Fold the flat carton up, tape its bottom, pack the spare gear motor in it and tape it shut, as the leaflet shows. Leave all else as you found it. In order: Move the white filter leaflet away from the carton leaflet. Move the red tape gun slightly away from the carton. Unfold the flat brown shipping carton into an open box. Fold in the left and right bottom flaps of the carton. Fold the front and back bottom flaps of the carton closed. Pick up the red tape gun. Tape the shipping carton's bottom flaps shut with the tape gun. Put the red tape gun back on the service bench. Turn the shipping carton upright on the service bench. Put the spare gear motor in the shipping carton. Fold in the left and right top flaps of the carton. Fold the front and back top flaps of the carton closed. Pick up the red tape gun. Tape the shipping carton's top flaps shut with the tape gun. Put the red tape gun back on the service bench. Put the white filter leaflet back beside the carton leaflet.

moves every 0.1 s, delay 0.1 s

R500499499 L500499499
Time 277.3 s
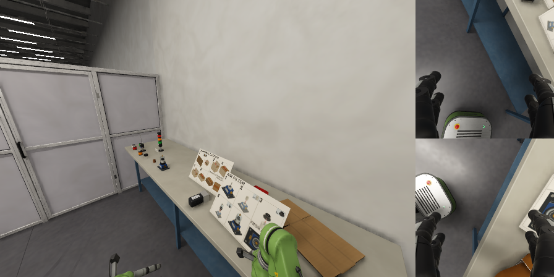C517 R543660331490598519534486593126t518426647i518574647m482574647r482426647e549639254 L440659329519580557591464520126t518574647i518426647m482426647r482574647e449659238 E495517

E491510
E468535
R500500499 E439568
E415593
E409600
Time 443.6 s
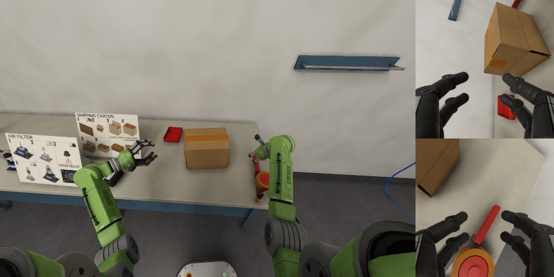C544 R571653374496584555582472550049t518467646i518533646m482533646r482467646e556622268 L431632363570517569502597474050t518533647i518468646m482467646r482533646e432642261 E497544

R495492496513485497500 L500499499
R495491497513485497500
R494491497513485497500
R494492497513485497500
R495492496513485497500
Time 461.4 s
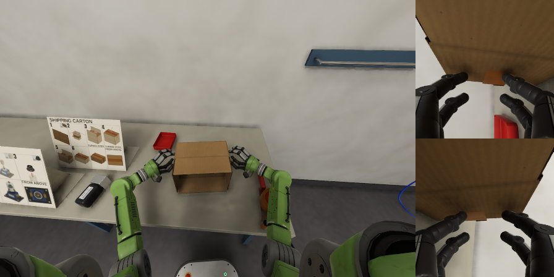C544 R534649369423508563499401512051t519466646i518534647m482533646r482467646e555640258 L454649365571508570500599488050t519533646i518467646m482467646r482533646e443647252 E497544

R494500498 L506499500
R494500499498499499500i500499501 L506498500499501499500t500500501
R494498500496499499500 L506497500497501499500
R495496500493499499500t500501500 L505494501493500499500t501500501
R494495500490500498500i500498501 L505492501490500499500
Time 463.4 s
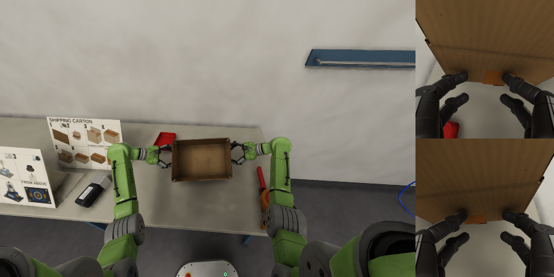C544 R533651372424560525497458591050t518468646i518533646m482533646r482467646e560621281 L453652367572561532504542410049t519532647i518467647m482467646r482533646e435631277 E497544

R494513500481498498500 L506511502481499498500
R493515500482498498500t500499500 L505513502481499498500t501499500
R493516500482498498500 L505514503481499499500
R494516500482498498500 L505515503481499499500
R494516500482498498500 L506515502482499499500
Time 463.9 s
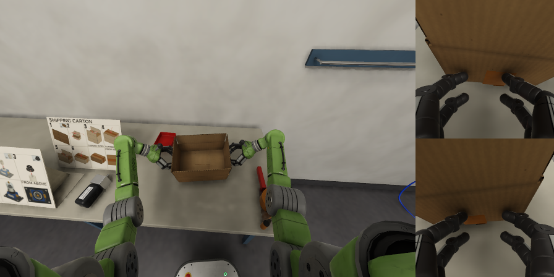C544 R533658372424565507497486599050t518467646i518534646m482533646r482467646e562614292 L453659368574567513505514401049t518532647i518467647m482467646r482533646e433625286 E497544

R494516500484498498500 L506514502484499499500
R494515499486498498500 L505514501486499499500
R494514498490498499500i500496501 L505513501489499499500t501500500i500495500
R494512497494498499500t500500501i500495501 L505511500493499500500
R494508496497498499500 L506507499
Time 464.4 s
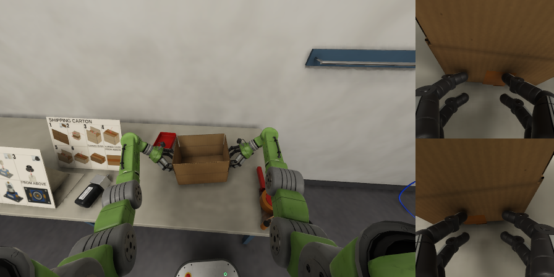C545 R533666373426566491497511599050t518467646i518534646m482533646r482467646e563607304 L453666368575566496505489401050t518533646i518467647m482467646r482533646e431617296 E497544

R494505496 L505504499
R496502496 L504501499
R499501497 L501500499i500496501
R503500498 L496500499
R507499498500498500500 L492499499i500499500
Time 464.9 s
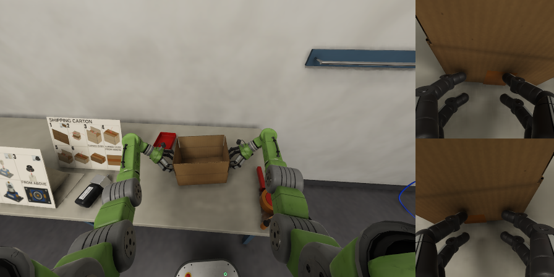C544 R533668373426566489496512599049t518467647i518532647m482533646r482467646e563607306 L453668368575566496505488401054t519533646i518464647m482467646r482533646e430616298 E497544

R509498498i500500499 L491499498i500503499
R508498499i500503499 L493498498t499500500
Li500503500
Ri500503500 L499498498
R500499498
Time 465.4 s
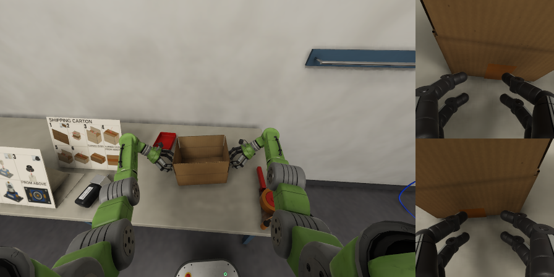C544 R536668373426566488495512599049t518467647i518532646m482533646r482467646e565606307 L450668368575566496506488401050t518533647i518466647m482467646r482533646e429615298 E497544

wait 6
R502492495503500500500t500506499i500495500m500496500r500504500e499513491 L499493495503500500500t500506500i500495500m500494500r500506500e500508495
R504484491506500501500e499516481 L497484491506500500500t500512500i500489500m500489500r500511500e502513486
R508473486511500501500t500506499i500495500m500495500r500504500e500514472 L494473485511500501500t500516500i500484500m500484500r500516500e503519475
R511463485516499501500t500505500i500495500m500496500r500504500 L492462482516500501500t500517500i500482500m500482500r500518500
R511460486518499501500i500495500m500496500r500504500 L492460483519500501500t500514500i500485500m500485500r500515500
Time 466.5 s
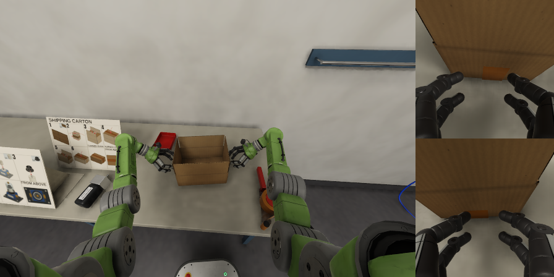C545 R538661369426567496495501600038t518473646i518528647m482528646r482471646e565612295 L448661364574567504506500400076t518547647i518455647m482454647r482545647e430623287 E497544

R509460490519499502500t500504500i500495500m500496500r500504500 L493459488519500500500r500510500
R508461496520499502500t500504500i500495500m500496500r500504500 L493461495520500500500
R507463500520499502500t500504500i500495500m500496500r500504500 L493462499520501500500
R507463501520499502500t500504500i500495500m500496500r500504500 L493463500520501501500
R506464500519500502500t500504500i500495500m500496500r500504500 L493463499519500501500
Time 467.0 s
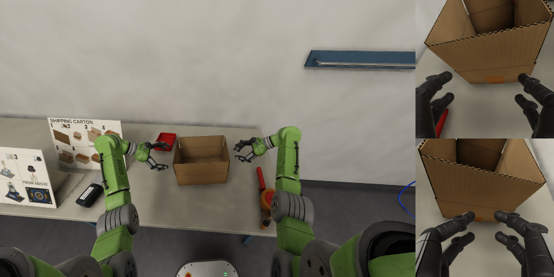C544 R543643368425564516494469595026t518479646i518521647m482523646r482476646e565615286 L444643362573564526506531405099t518558647i518443647m482443647r482558647e430627280 E497544

R506465498517502502500t500504500i500495500m500496500r500504500 L489466497516498501500
R505468497513504502500t500504500i500495500m500496500r500504500 L485470494512496500500
R504474496506508503500t500504500i500495500m500496500r500504500 L477479491505491499500
R502480495499513504500t500504500i500495500m500496500r500504500 L469486488498487499500
R500484494494516505500t500504500i500495500m500496500r500504500 L464490486493484498500
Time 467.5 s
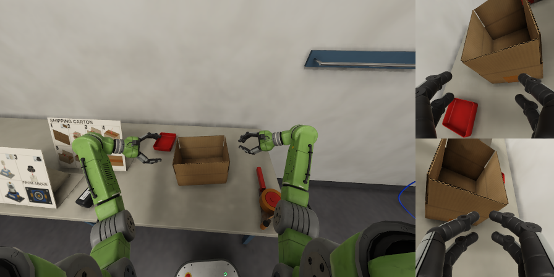C544 R545626368425556536501446584012t518486646i518514647m482517646r482482646e564616278 L437627361569557545511553416099t518558647i518443647m482443647r482558647e428628274 E497544

R500486493492517505500t500504500i500495500m500496500r500504500 L462491485491483498500
R500486493491517505500t500504500i500495500m500496500r500504500 L462492485490482498500
R500486493491517505500t500504500i500495500m500496500r500504500 L462493485490482498500
R500485493491517505500t500504500i500496500m500496500r500504500e494502488 L463493485490482498500
R500486493491517505500t500504500m500496500r500504500 L463492485490482498500
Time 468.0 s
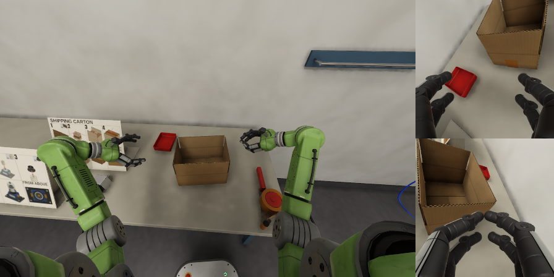C544 R546619366434556550531459586000t518492646i518507647m482512646r482488646e561617270 L418623354556562555539539417099t518558647i518443647m482443647r482558647e424625269 E497544

R500486493491518505500m500496500r500504500e495503492 L463492485490482498500
R501486493492518505500m500496500r500504500e495504494 L462492485490482499500
R501486493492517505500m500496500r500504500e496505497 L462492485490483499500
R500486493491517505500t500504499i500493498m500497499r500503499e496501498 L462491485490483499500e493491500
R500485494491517505500t500505498i500492497m500495498r500504498e496501501 L463492485490482498500
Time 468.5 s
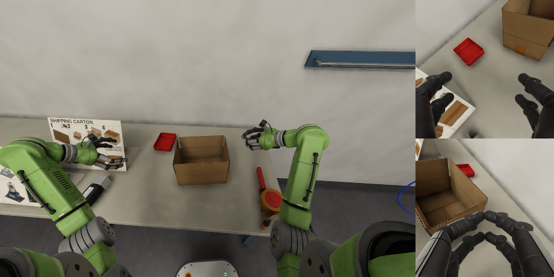C544 R546612363446559560560476576000t518494647i518507648m482507647r482493647e558619265 L397620347540571558565523428099t518558647i518443647m482443647r482558647e419619267 E497544

R500485494491517505500t500505498r500505498e497498501 L463492485490482498500e492493500
R501485494491517505500e497497503 L463491485490482499500
R501486493491518505500t500505498e497498506 L462492486490482499500
R501486494491518504500 L462492486490482499500
R500486494491517504500 L463492486490483499500
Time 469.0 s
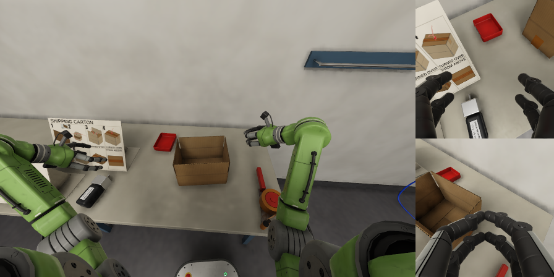C544 R547605360460565565582494556000t518494647i518506648m482506647r482493646e557619266 L377617340524580555585509449099t518558647i518443647m482443646r482558647e411612267 E497544

R500485494492517505500e497493511 L464491485491483499500
R501485493492517505500t500504498r500504498e498495515 L467492486492484499500
R502485494491517505500i500493497 L475494489493487499500
R501486495492516505500e496485510 L483495493495491500500
R501491495494513503500i500494497e496490508 L492498496
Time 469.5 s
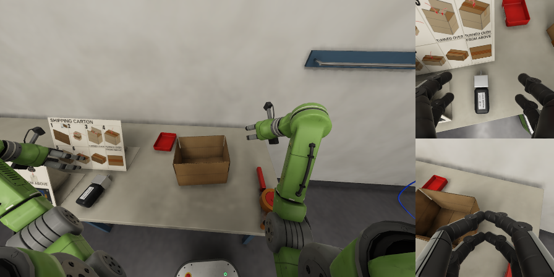C544 R547597358475572565595507529000t518494647i518506648m482506647r482493646e555613271 L359613333513587547596500474099t518558647i518443647m482443646r482558647e404601268 E497544

R501493496496508502500t500504498e497493507
R502496498498504501500m500496498
Rt500503498
hold
Ri500495497
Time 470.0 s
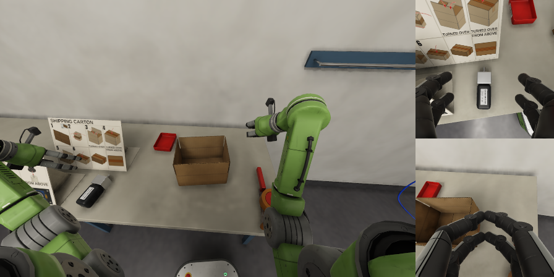C544 R547595357481575563598512515000t518494647i518506647m482506646r482493646e554611273 L357613333511588546597500478099t518558647i518443647m482443646r482558647e403600268 E497544

L501499498
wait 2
R502500499t500503498
hold
Rr500503498
hold
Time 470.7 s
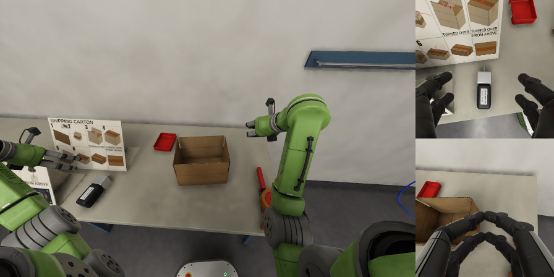C544 R548595357481575563598512515000t518494646i518506647m482506646r482493646e554611273 L357613332511588546597500477099t518558647i518443647m482443646r482558647e403600268 E497544

Rt500503499i500496498
Rm500497498 L501503499
Rt500502499 L501510499
L502521499e505513497
L502535499e509518494
L501545499
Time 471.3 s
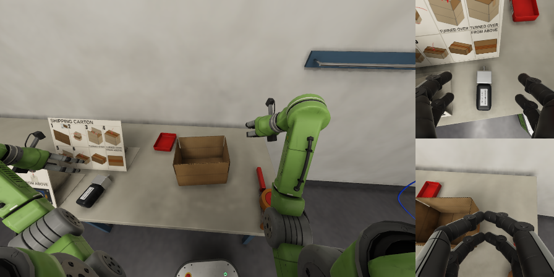C544 R548595357481575563598512515000t518493646i518506646m482506646r482493646e554611273 L357622333511588546597500477099t518558647i518443647m482443646r482558647e406605267 E497544

L501550499
L501550499
L501550499
L501546499
L501540499
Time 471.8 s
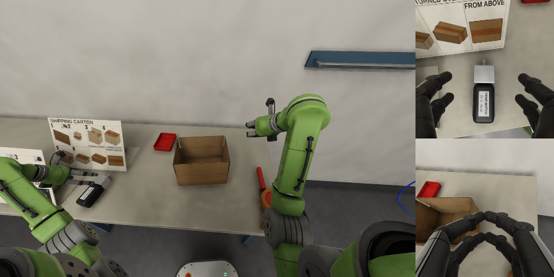C544 R548595357481575563598512515000t518493646i518506646m482506646r482493646e554611273 L357645333511588546597500477099t518558647i518443647m482443646r482558647e409618265 E497544

L501531499
L501521498
L501511499
Re500500500 L501504499e501507500
hold
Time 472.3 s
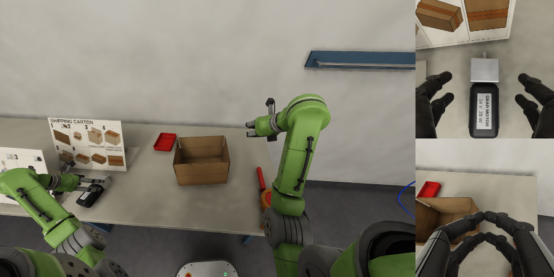C544 R548595357481575563598512515000t518493646i518506646m482506646r482493646e554611273 L357658333511588546597500477099t518558647i518443647m482443646r482558647e411624263 E497544

L502499499
hold
L502501499
L502503499
L502509499500501500500
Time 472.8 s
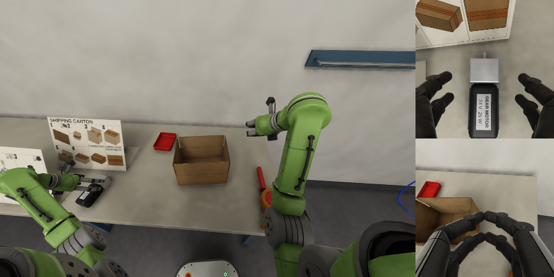C544 R548594357481575563598512515000t518493646i518506646m482506646r482493646e554610273 L357657333511588546597500477099t518558647i518443647m482443646r482558647e412625263 E497544

L503515500
L503519500500501500500
L502522500
L501520499t500494500i500504500m500505500r500495500
L501518499
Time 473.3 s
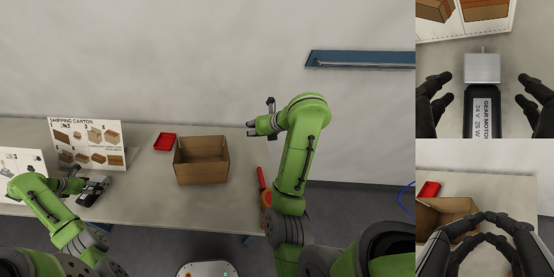C544 R548594357481575563598512515000t518493646i518506646m482506646r482493646e554610273 L358668333512588546597500476097t518556647i518443647m482443646r482557647e413628262 E497544

L501513499i500504500m500505500r500495500
L501507499i500504500m500505500r500495500
L501503499i500504500m500505500r500495500
Lt500499500i500504500m500505500r500495500
Lt500497500i500504500m500505500r500495500
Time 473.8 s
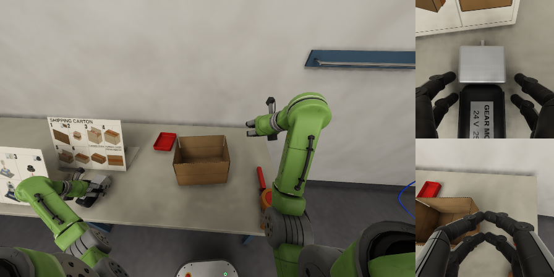C544 R548594357481575563598512515000t518493646i518506646m482506646r482493646e554610273 L358672333511588546597500476086t518552647i518450647m482451646r482549647e414630262 E497544

Lt500496500i500504500m500505500r500495500
Lt500496500i500505500m500505500r500495500
Lt500497500i500505500m500505500r500495500
Lt500497500i500505500m500505500r500495500
Lt500497500i500505500m500505500r500495500
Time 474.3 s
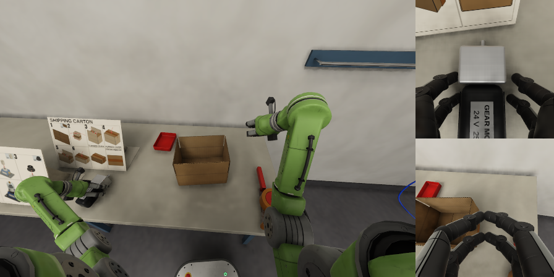C544 R548594357481575563598512515000t518493646i518506646m482506646r482493646e554610273 L358672333511588546597500476075t518547647i518455647m482458646r482543646e414630262 E497544

Lt500496500i500505500m500505500r500495500
Ri500497499 Lt500496500i500505500m500505500r500495500
Lt500495500i500505500m500505500r500495500
Lt500495500i500499500m500499500r500495500
Rt500502499 Lt500495500i500499500m500499500r500495500
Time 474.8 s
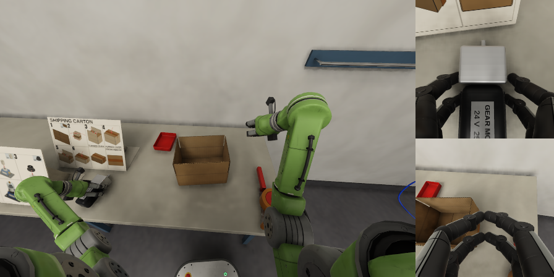C544 R548594357481575563598512515000t518493646i518507647m482506646r482493646e554610273 L357672333511588546597500476064t518541647i518460647m482463647r482536647e414630262 E497544

Ri500496498 Lt500495500r500495500
Lt500495500r500495500
Lt500495500r500499500
R501500499 L501499499t500495500
Rr500504499 Lt500495500r500501500
